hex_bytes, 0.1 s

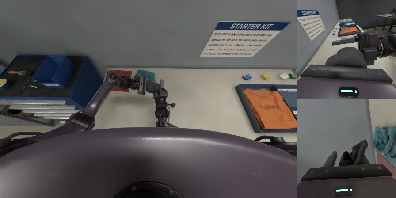R 78 563 398, -1 -1 100, -24 97 1, 62. L 54 558 369, 97 24 0, -5 22 -97, 11. Base. Head 0 63. Camera 814, 0 89 45, 100 0 0

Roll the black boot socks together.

8008008008008008007CC8017FB802800800800D9E800800800800800
